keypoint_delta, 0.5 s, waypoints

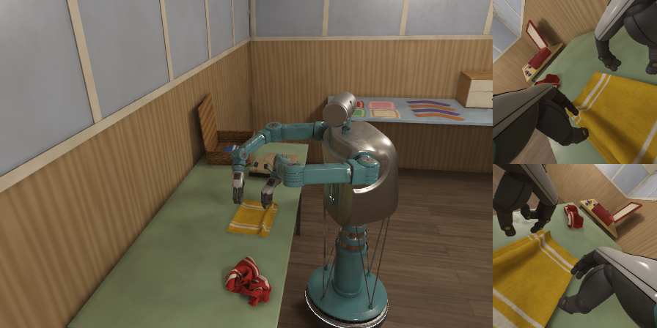R -62 947 1589, 4 100 0, -24 1 -97, 50, tips 15 14 124, 21 79 125, 4 79 125. L 72 947 1527, -3 100 2, 52 0 85, 17, tips 15 -24 124, 15 -70 126, 7 -43 74. Base. Camera 1040, -1 43 90, 100 3 0

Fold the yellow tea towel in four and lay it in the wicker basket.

R493502491489501500505500497t500501500i500500500m500499500 L505502510492500496503499500t500500500i500500500m500500500 B500500500
